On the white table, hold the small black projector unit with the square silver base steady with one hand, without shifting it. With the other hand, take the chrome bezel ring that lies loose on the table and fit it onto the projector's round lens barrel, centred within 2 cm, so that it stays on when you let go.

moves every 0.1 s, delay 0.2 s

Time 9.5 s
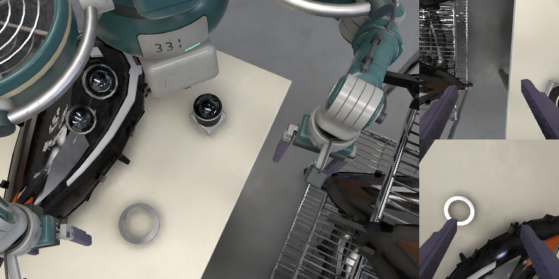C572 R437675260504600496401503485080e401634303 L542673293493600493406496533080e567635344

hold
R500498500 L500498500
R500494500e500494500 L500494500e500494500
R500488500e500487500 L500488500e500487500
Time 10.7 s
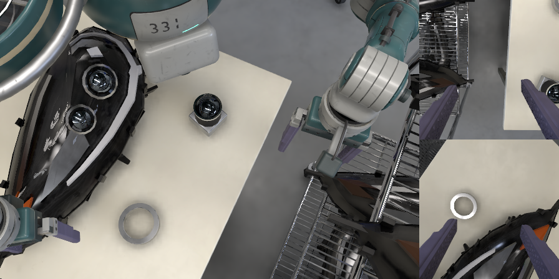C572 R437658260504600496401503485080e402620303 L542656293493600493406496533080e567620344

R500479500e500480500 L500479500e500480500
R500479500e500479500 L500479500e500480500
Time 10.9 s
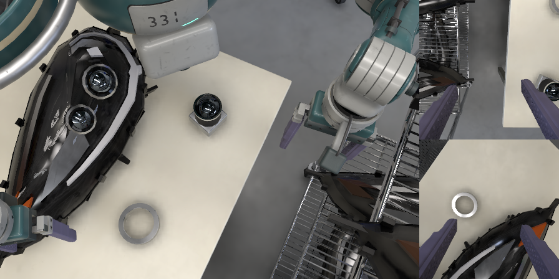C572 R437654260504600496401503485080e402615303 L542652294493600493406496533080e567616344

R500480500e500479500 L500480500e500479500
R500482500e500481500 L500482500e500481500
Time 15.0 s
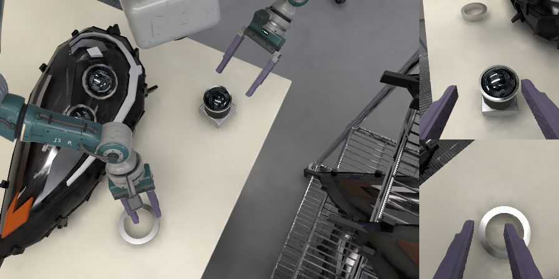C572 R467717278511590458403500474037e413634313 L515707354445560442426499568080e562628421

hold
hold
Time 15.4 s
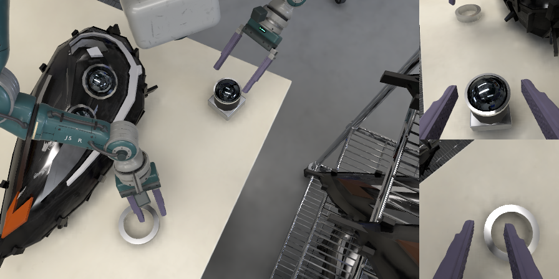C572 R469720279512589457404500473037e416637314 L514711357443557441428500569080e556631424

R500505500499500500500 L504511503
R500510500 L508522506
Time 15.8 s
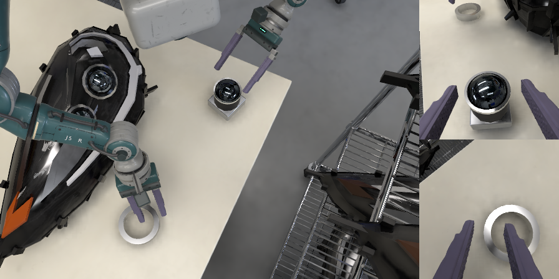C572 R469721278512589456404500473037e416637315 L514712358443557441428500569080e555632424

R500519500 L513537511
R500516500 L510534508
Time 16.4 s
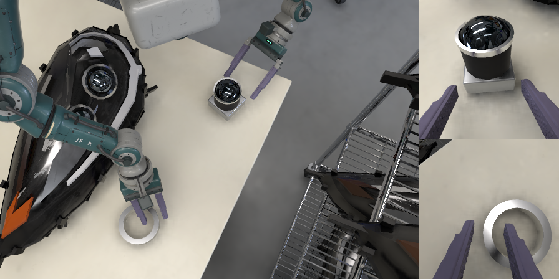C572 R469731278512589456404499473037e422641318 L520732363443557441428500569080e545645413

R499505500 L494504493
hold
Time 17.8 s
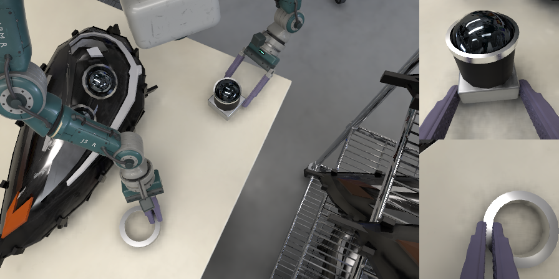C572 R469735279512589456404500473006e424643319 L516736359443557441428500570072e542648409

R501486502500499500500
R503471506500497500500
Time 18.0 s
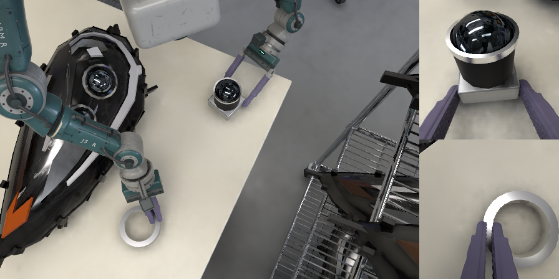C572 R469735279512589456404500473006e424643319 L516736359443557441428500570072e542648409

R508461515500491500500
R514458525500484500500
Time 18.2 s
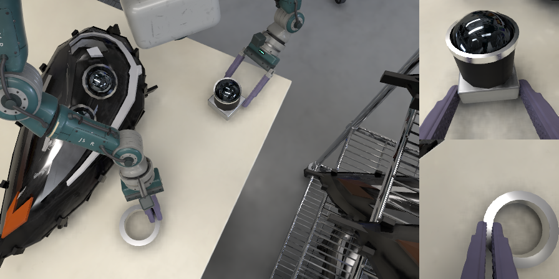C572 R469731279512589456404500472006e423642318 L516736359443557441428500570072e542648409

R517459532500481500500e483483488
R519465536501481500500e490487490
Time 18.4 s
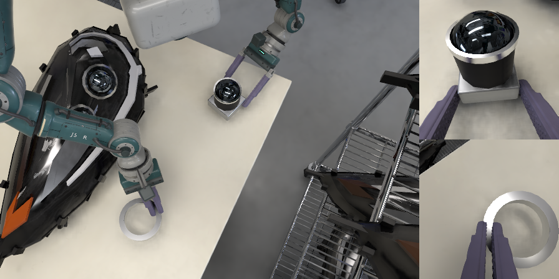C572 R471723283516589457407500464006e417639316 L516736359443557441428500570072e542648409

R521474542501480500500
R523483547500480500500
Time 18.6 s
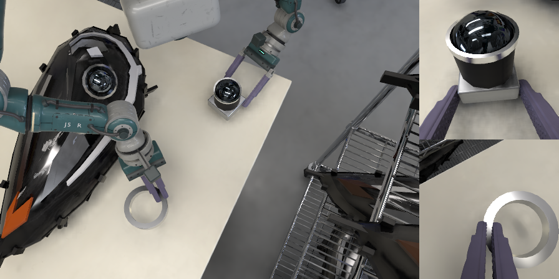C572 R475714290522589460412500452006e413636314 L516736359443557441428500570072e543648409

R525491550500481500500
R525496552500481500500
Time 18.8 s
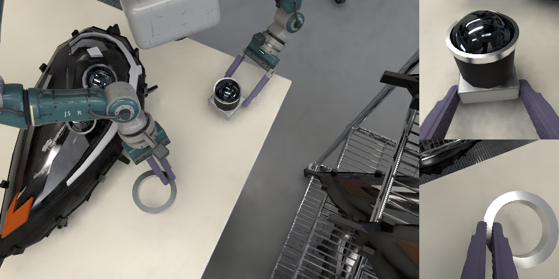C572 R480709299528589464420500440006e412634313 L516736359443557441428500570072e543648410

R525497552500481500500
R525497552500481500500
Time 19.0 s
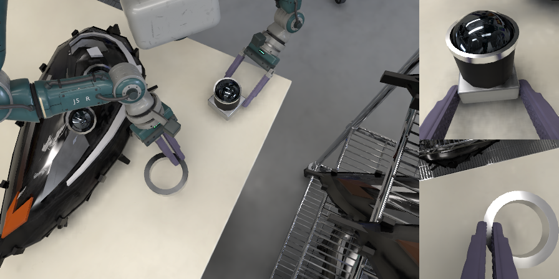C572 R485708310532589468429500429006e415636313 L516736359443557441428500570072e543648410

R525498552501481500500
R525498553501481500500
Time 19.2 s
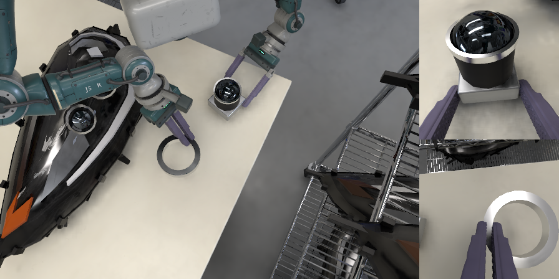C572 R491707321536589472440500420006e419638315 L516736359443557441428500570072e543648410

R524499553500481500500
R524500553500481500500
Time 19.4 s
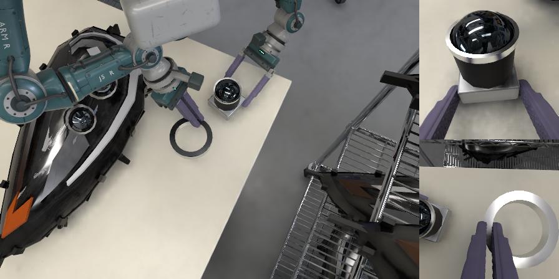C572 R496707332540589478452500412006e424641316 L516736359443557441428500570072e543648410

R524502553501481500500
R523502550501482500500
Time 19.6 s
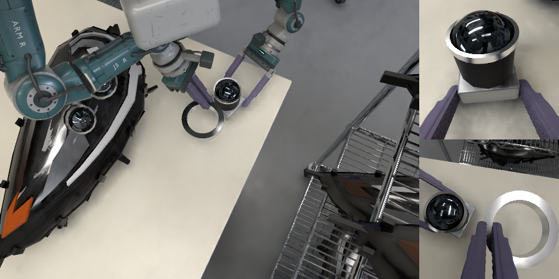C572 R502707343543589483465499407006e431644319 L516736359443557441428500570072e543648410

R519502541500486500500
R514501530500490500500
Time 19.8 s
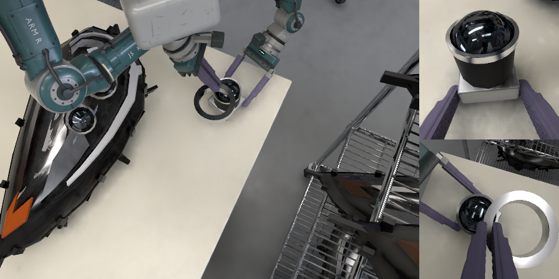C572 R507707354544589490478500403006e438645323 L516736359443557441428500570072e543648410

R506500515501494500500
R502500505
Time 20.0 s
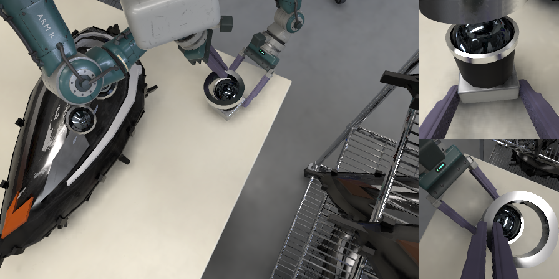C572 R511708362545589493487499401006e444647326 L516736359443557441428500570072e543648410

R500500500
hold
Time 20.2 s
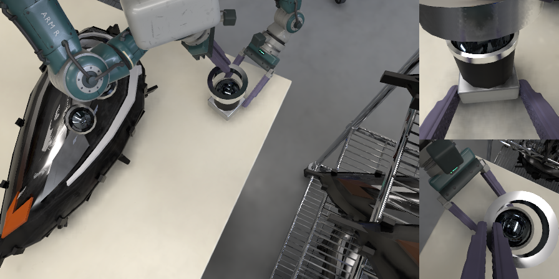C572 R512708365545589496490500400006e446647328 L516736359443557441428500570072e543648410

R500501499
R500508500
R501515501
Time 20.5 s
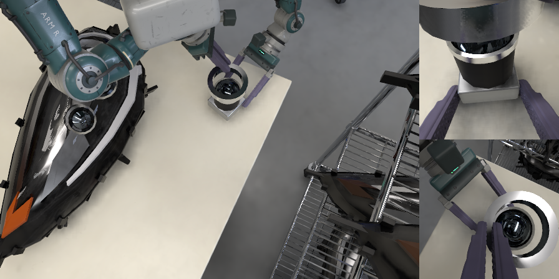C572 R512708365545589496490500400006e446647328 L516736359443557441428500570072e543648410

R501516501
R500513500
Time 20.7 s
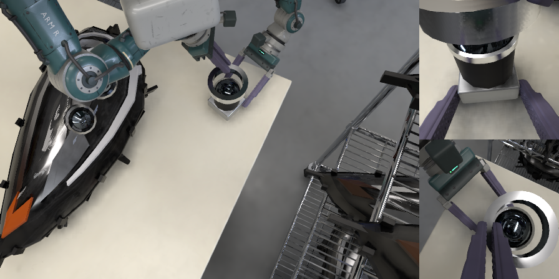C572 R512709365545589496490500400006e446647328 L516736359443557441428500570072e543648410

R500511500
R500510500
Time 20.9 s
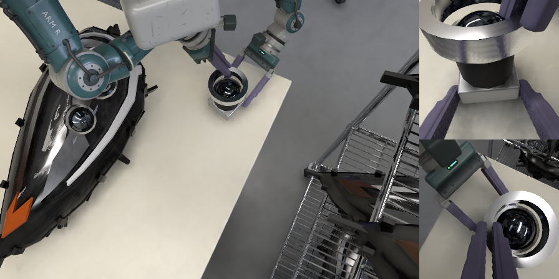C572 R513713365545589496490500400006e446648329 L516736359443557441428500570072e543648410

R500506500
hold
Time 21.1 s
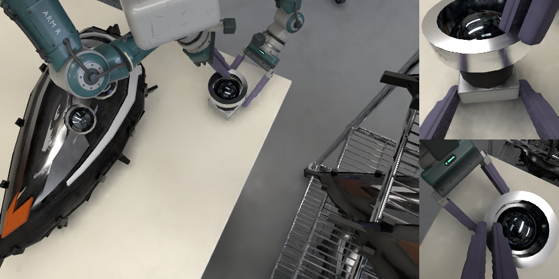C572 R513715365545589496490500400006e446648330 L516736359443557441428500570072e543648410

hold
R500500500499500500510
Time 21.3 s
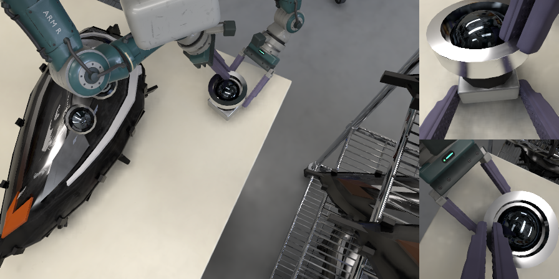C572 R513717365545589496490500400006e446648331 L516736359443557441428500570072e543648410

R500500500499500500506
R500500500500500500500
hold
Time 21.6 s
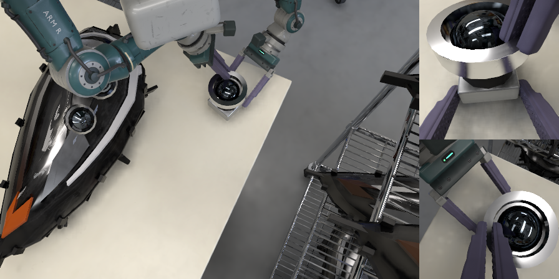C572 R513717365545589496490500400006e446648331 L516736359443557441428500570072e543648410

hold
hold
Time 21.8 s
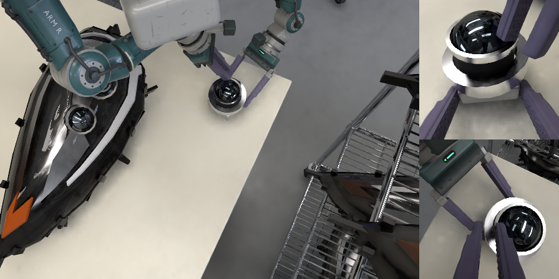C572 R513717365545589496490500400016e446648331 L516736359443557441428500570072e543648410

hold
hold
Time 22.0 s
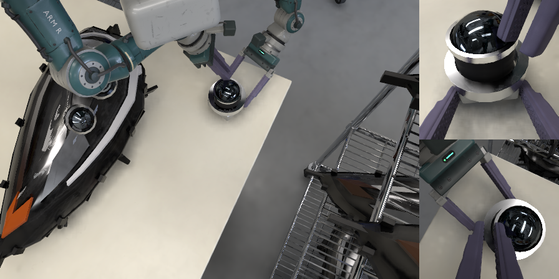C572 R513717365545589496490500400012e446648331 L516736359443557441428500570072e543648410

hold
R500489503500500500540 L500500500500500500510
R497478504500500500540
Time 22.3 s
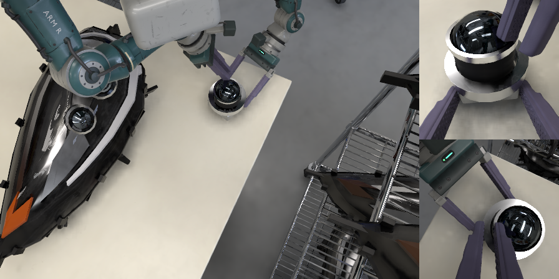C572 R513717365545589496490500400012e446648331 L516736359443557441428500570072e543648410

R485475499500500500540
R471478493500500500540
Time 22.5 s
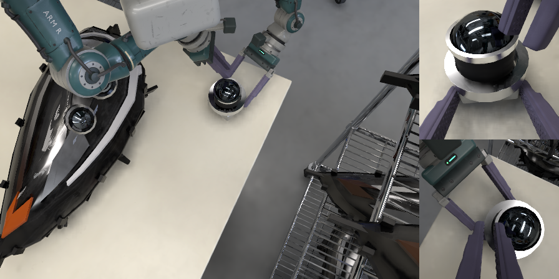C572 R512713366545589496490500400012e446648331 L516736359443557441428500570072e543648410

R462481489500500500540
R460485488500500500540
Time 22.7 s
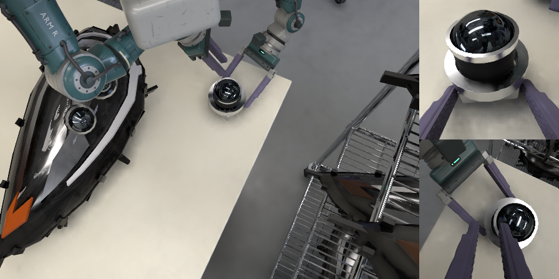C572 R508708365545589496490500400029e445647328 L516736359443557441428500570080e543648410

R467490490500500501538
R476493493 L501500502
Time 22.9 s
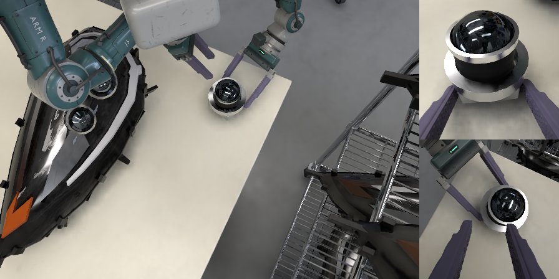C572 R500704363546589496491500400047e439646324 L516736359443557441428500570080e543648410

R488496497 L509498509
L516495517
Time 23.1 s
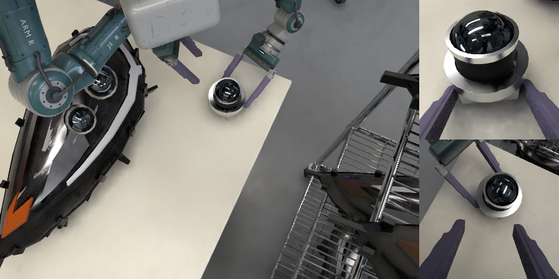C572 R494702361545589496491500400065e433645321 L516736359443557441428500570080e543648410

R500501500 L522485524
L524474526
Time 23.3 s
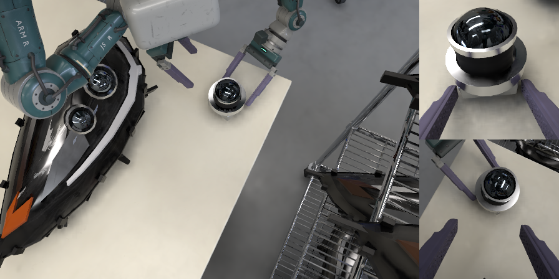C572 R492702361545589496491500400080e430644320 L519735361443557441428500570080e543648410

R500500500 L523466525
L519463520
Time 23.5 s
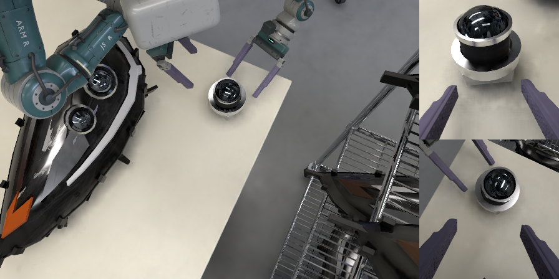C572 R492702361545589496491500400080e430644320 L523731366443558441428500570080e546645414

L513468514
L509477510
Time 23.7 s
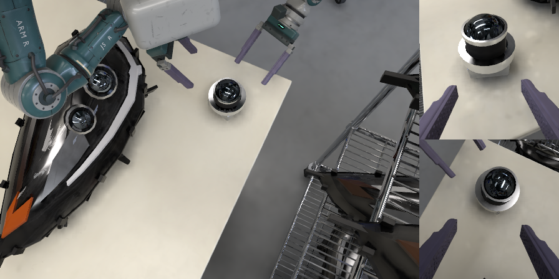C572 R492702361545589496491500400080e430644320 L528724371443558442428500570080e550639420

L505488505
hold
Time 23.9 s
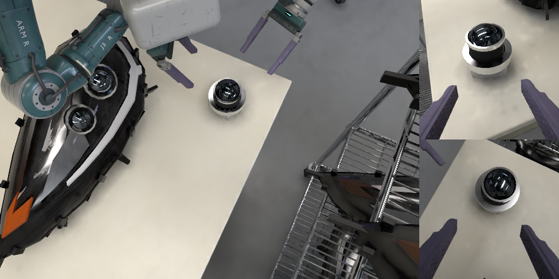C572 R492702361545589496491500400080e430644320 L531718374443558442428500570080e554632425

hold
hold
